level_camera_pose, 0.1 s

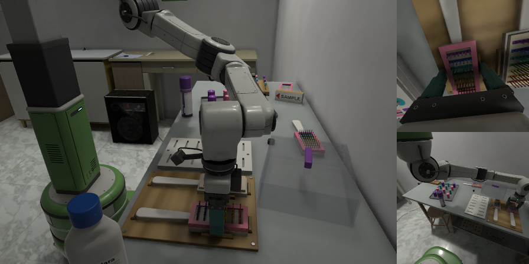R 31 430 452, 0 100 0, 15 0 99, 79. Base. Camera 1314, -1 45 89, 100 3 0
R508608363500600500515500599079 B500500500

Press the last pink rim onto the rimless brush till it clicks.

R508605363500600500515500599079
